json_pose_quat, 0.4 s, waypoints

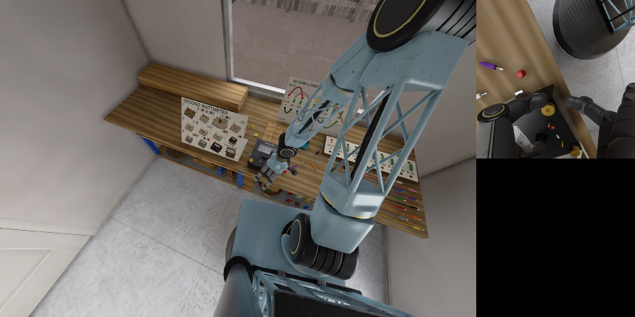R 418 85 832, 0 0 -100, -77 64 0, 26, tips 0 -26 158, 30 125 157, 0 23 160, -30 125 157. Base. Camera 5 216 1663, 48 10 -87, 20 -98 0
{"arm": {"position": [0.418, 0.085, 0.832], "rotation": [0.000, 0.427, -0.904, 0.000], "gripper": 0.026, "thumb": [0.000, -0.026, 0.158], "index": [0.030, 0.125, 0.157], "middle": [0.000, 0.023, 0.160], "ring": [-0.030, 0.125, 0.157]}, "base": [0.000, 0.000, 0.000]}

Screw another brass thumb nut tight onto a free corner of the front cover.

{"arm": {"position": [0.437, 0.083, 0.832], "gripper": 0.029, "thumb": [0.000, -0.027, 0.158], "middle": [0.000, 0.025, 0.160]}}
